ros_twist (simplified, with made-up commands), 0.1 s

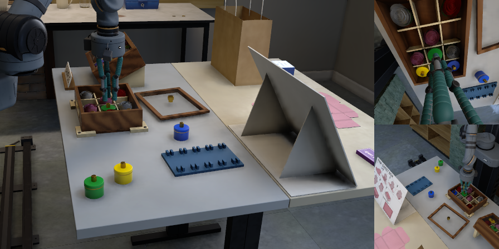R 419 168 887, 0 1 -100, 84 55 1, 19. Base. Camera 231 -1197 1435, 28 86 -42, 96 -29 5

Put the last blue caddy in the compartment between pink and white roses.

twist: {linear: {x: 0.142, y: -0.113, z: 0.045}, angular: {x: 0.00, y: 0.00, z: 0.00}}
gripper: {position: 0.027}
cmd_vel: {linear: {x: 0.000, y: 0.000}, angular: {z: 0.00}}
